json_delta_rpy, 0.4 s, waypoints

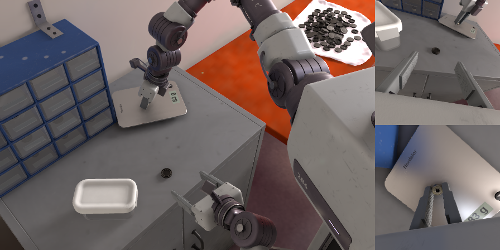R 324 -584 21, 26 -22 -94, -65 -76 0, 20. L 305 -224 67, 28 -88 -39, -95 -31 1, 80. Camera 476 236 839, -23 -63 -74, -94 34 0

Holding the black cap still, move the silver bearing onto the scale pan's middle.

{"right": {"position": {"x": -0.5, "y": 0.1, "z": 1.9}, "rotation": {"roll": 0.1, "pitch": 0.1, "yaw": 0.0}, "grip": 0.31}, "left": {"position": {"x": -0.1, "y": -0.1, "z": 0.1}}}
